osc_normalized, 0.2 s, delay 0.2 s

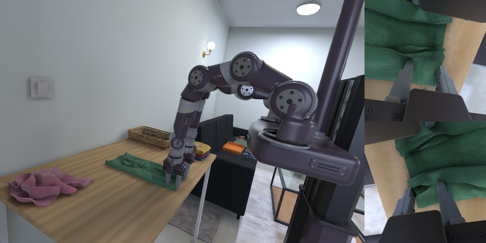R 428 -56 17, 0 15 -99, 100 2 1, 40. L 423 52 18, 1 -14 -99, -100 -2 -1, 40. Base. Camera 150 743 463, 36 -91 -19, -91 -39 14

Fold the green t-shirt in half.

[-0.002, -0.005, 0.001, 0.008, 0.003, 0.000, 0.37, 0.004, -0.002, -0.001, 0.004, -0.006, 0.000, 0.36, 0.000, 0.000, 0.000]
